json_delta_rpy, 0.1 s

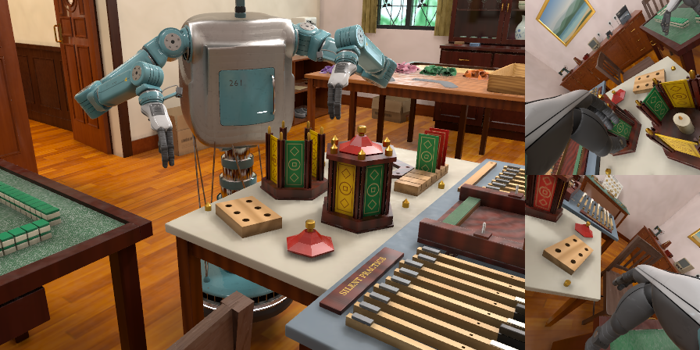R 474 -346 150, 0 0 -100, 100 0 0, 96, tips 15 -12 123, 21 106 124, 4 106 125. L 540 122 237, 3 -2 -100, -80 60 -4, 26, tips 15 -26 124, 21 -67 126, 4 -67 126. Base. Camera 1723 -533 544, -88 32 -34, 35 94 -1

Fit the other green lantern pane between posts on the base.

{"left": {"position": {"x": 1.5, "y": 22.3, "z": -2.9}, "rotation": {"roll": 0.0, "pitch": 0.1, "yaw": -1.8}}}
